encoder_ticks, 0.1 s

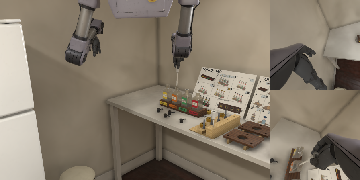R joints 16 -5 85 8 -66 -21, 568 -202 310, 0 0 -100, 94 34 0, 11, tips 15 32 124, 21 57 125, 5 60 125, -12 43 56, -28 40 51. L joints -5 20 128 15 -84 13, 431 331 436, 0 0 -100, -100 0 0, 96, tips 15 12 123, 26 -105 124, 5 -106 125, -16 -106 122, -40 -102 103. Torso joints 772. Base. Camera -1281 -78 703, 95 9 -29, 8 -100 -4
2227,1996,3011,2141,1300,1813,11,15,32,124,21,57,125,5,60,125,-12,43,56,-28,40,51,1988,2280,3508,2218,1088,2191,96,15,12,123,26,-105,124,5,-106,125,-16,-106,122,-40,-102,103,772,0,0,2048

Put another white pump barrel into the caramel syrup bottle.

2230,1994,2995,2138,1316,1807,0,16,49,118,20,49,122,5,49,120,-12,42,56,-27,39,51,1988,2281,3508,2219,1087,2191,96,15,12,123,26,-105,124,5,-106,125,-16,-106,122,-40,-102,103,772,0,0,2048
